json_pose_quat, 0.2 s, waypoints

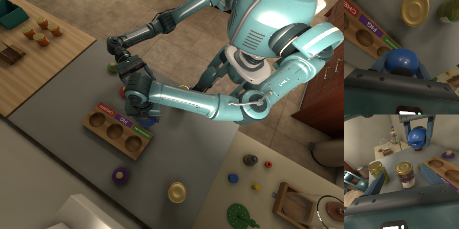R 553 -39 1011, -18 95 -26, 98 19 1, 96. L 603 118 1023, 0 1 -100, -87 49 0, 66. Base. Camera 641 341 1571, -22 -33 -92, -88 47 4
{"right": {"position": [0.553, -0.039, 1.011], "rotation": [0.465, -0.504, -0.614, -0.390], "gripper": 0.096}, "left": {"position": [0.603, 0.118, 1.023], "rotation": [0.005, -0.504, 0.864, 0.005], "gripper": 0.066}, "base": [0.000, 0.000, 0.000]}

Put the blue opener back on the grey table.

{"right": {"position": [0.549, -0.025, 1.001], "rotation": [0.463, -0.507, -0.613, -0.390]}, "left": {"position": [0.600, 0.114, 1.018], "rotation": [0.007, -0.496, 0.868, 0.005], "gripper": 0.054}}
